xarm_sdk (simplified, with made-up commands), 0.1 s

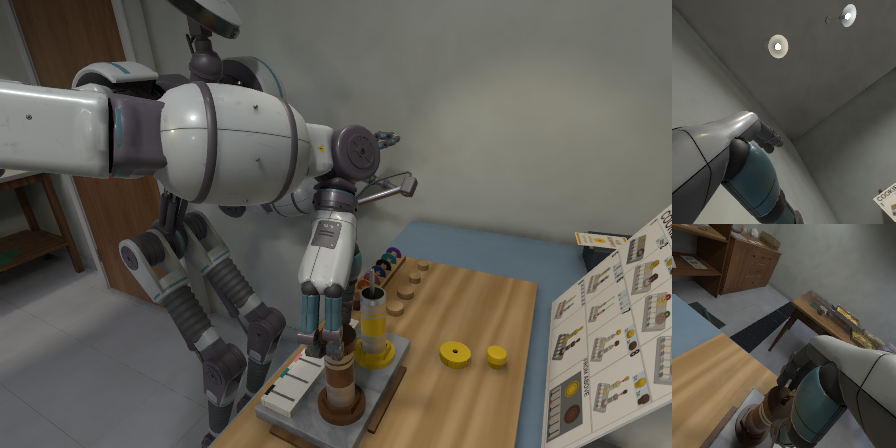R 646 -318 185, 0 0 -100, 14 -99 1, 49, tips 18 22 153, 34 91 155, 9 91 155. L 477 313 249, 100 -1 -2, -2 9 -100, 119, tips 21 14 152, 30 -130 154, 6 -130 154. Base. Camera 876 -690 543, -47 79 -40, 87 49 -5
right.set_servo_cartesian([645.7, -318.1, 185.1, 179.7, -0.1, 8.2])
right.set_gripper_position(352)
right.move_thumb(18.1, 21.7, 152.9)
right.move_index(34.1, 91.2, 154.8)
right.move_middle(8.9, 91.4, 154.7)
left.set_servo_cartesian([477.0, 313.1, 248.9, -90.9, 5.0, -90.5])
left.set_gripper_position(850)
left.move_thumb(21.4, 13.6, 151.9)
left.move_index(29.9, -129.7, 153.6)
left.move_middle(5.8, -130.2, 154.5)
base.move(0.0, 0.0, 0.0)

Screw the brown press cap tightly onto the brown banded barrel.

right.set_servo_cartesian([645.8, -318.1, 185.2, 179.7, -0.1, 8.2])
right.set_gripper_position(438)
right.move_thumb(21.1, 17.7, 153.0)
right.move_index(33.1, 98.8, 154.8)
right.move_middle(8.9, 99.2, 154.7)
left.move_thumb(21.4, 13.5, 151.9)
left.move_index(29.9, -129.6, 153.6)
left.move_middle(5.8, -130.1, 154.5)
